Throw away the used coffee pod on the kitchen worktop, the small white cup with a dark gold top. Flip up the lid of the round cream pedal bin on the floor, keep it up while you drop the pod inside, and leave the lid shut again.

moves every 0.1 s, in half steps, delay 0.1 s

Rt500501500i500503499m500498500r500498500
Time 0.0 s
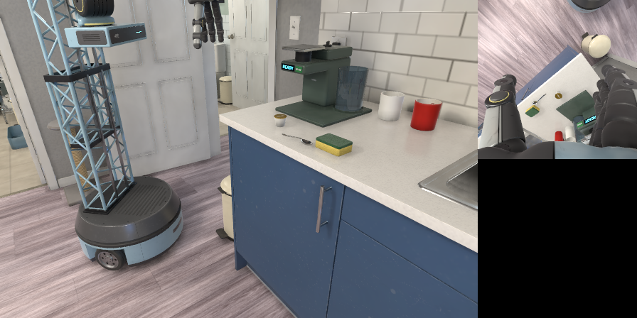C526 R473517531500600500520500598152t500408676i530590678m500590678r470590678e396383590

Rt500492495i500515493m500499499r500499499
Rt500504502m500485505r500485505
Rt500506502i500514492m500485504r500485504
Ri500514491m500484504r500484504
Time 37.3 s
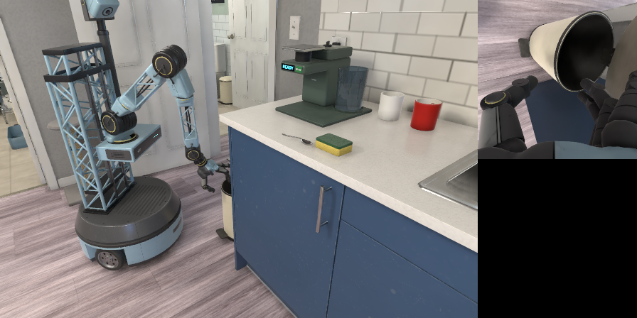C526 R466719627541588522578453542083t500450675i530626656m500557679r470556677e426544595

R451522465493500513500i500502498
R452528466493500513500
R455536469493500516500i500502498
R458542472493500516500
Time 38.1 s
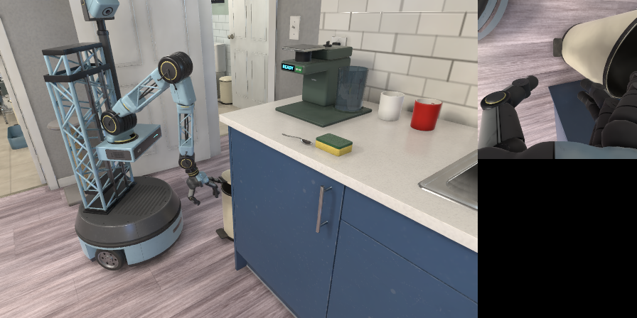C526 R447734614524596514585473545082t500451675i530626655m500557679r470556677e432551595

R483546489494500508500i500498502
R489540491496500507500i500498502
R494528500i500498502
R499516499i500499501
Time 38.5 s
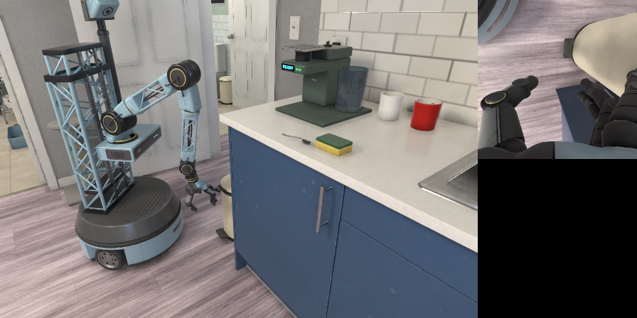C526 R444743611518598510586479546083t500451675i530623658m500557679r470556677e440559598

R500510500i500501499
R500508500i500505496
R500506500i500506494
R501508499i500506494
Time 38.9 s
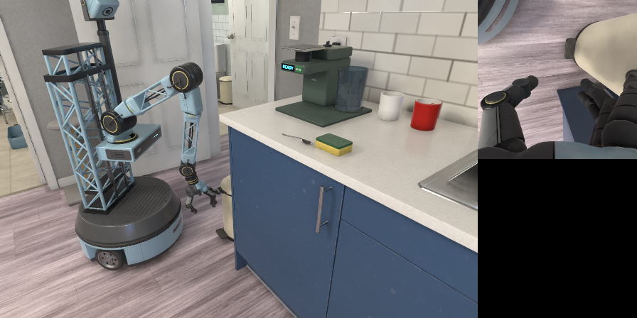C526 R443746611518598510586479546082t500451675i530623658m500557679r470556677e442562599

R501508501i500506494
R501510501i500504497
R499510501i500501500
R496510499i500499501
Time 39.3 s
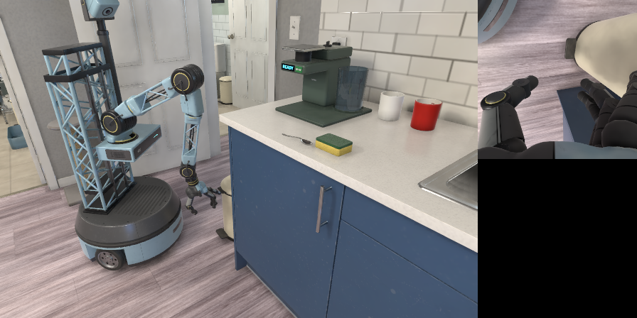C526 R444748611518598510586479546082t500451675i530627655m500557679r470556677e443564598

R480508489i500499502
R463506480i500502498r500501501
R449504474i500503498
R446506472t500501500i500503498
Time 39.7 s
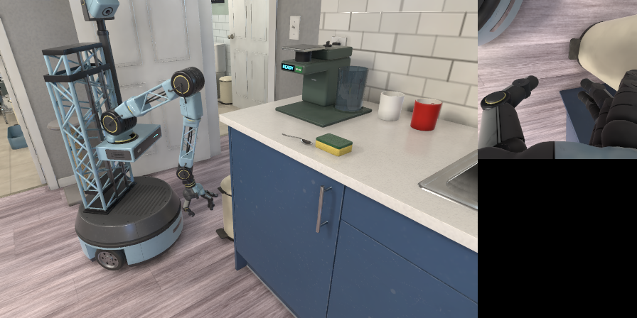C526 R438749609518598510586479546082t500451675i530623658m500557679r470557678e443567596

R463504480i500502498
Ri500501499
Ri500502498
hold
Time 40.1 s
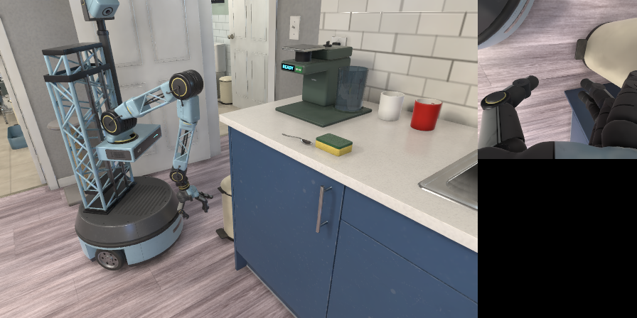C526 R432750605518598510586479546082t500452675i530625657m500557679r470557678e442569591

R499498499t500482501i500484511m500512499r500512499
R499482499t500474501i500450522m500515499r500515500
R500460500i500456520m500517500r500517500
R500436500t500483500i500475509m500514500r500513500
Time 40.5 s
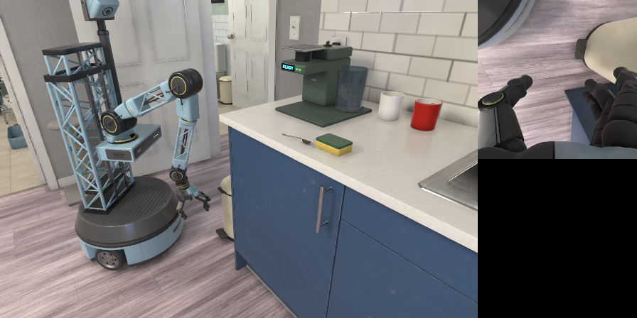C526 R432747605518598510586479546110t500435676i530595674m500568678r470568678e441567591

R499424499t500485500m500512500r500512500
R493422496t500484500i500504501m500510500r500511500
R483428491t500488501i500506501m500511500
R479444487t500490500i500506501m500509500r500507500
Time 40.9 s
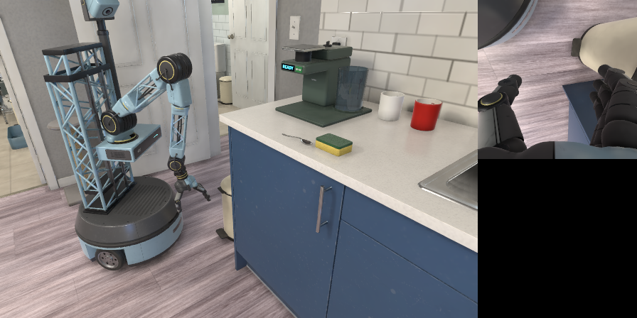C526 R431732605518598510586479546145t500416676i530585678m500584678r470584678e431551593

R480464489i500504500m500505500r500505500
R489484494t500496499
hold
R500500500
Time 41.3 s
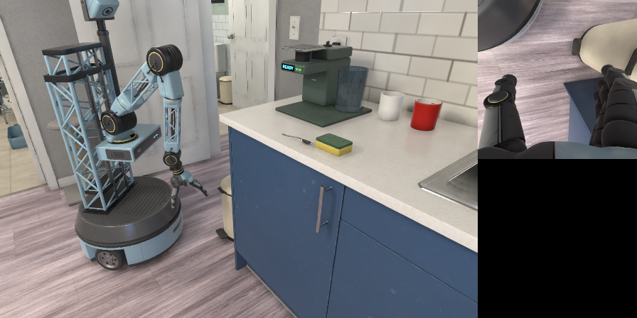C526 R428725603518598510586479546152t500408676i530590678m500591678r470590678e422542591

hold
hold
hold
hold
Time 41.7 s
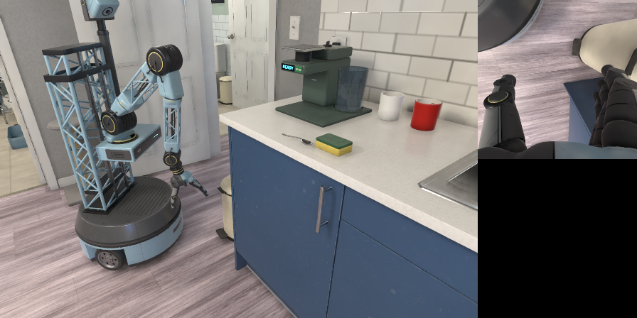C526 R427725603518598510586479546152t500407676i530590678m500591678r470590678e422542591

hold
hold
hold
hold
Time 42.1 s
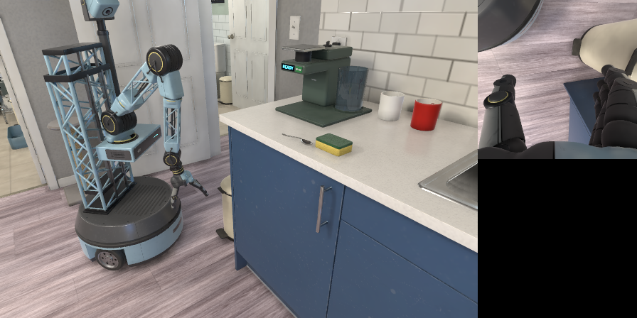C526 R427725603518598510586479546152t500407676i530590678m500591678r470590678e422542591

done
